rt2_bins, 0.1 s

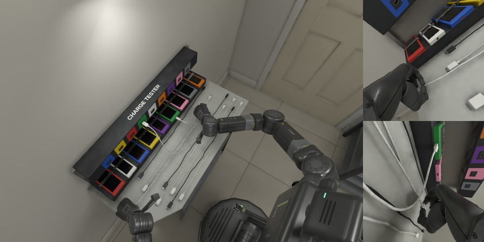R 544 -365 29, -8 -70 -71, 99 -10 -1, 4, tips 18 34 106, 18 61 107, 7 45 63, -10 43 56, -22 42 51. L 562 235 21, 0 1 -100, -100 2 0, 0, tips 18 -39 105, 19 -54 108, 6 -44 68, -10 -40 60, -20 -39 54. Base. Camera 309 204 1049, 27 -39 -88, -83 -56 -1

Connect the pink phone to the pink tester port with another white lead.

0 128 128 129 128 128 128 255 128 128 128 128 128 128 128 128 128 128 128 128 128 128 128 128 128 130 128 128 128 255 128 128 128 128 128 128 128 128 128 128 128 128 128 128 128 128 128 128
